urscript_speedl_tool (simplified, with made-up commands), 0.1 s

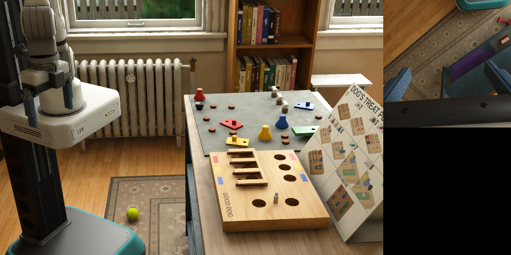R -346 459 991, -1 100 1, 48 0 88, 110. Base. Camera 751, 0 45 89, 100 0 0

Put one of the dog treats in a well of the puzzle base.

speedl(in_tool([0.137, 0.096, -0.070, 0.09, -0.13, 0.00]), a=5)
rq_move(0)
set_base([0.224, 0.001, 0.54])
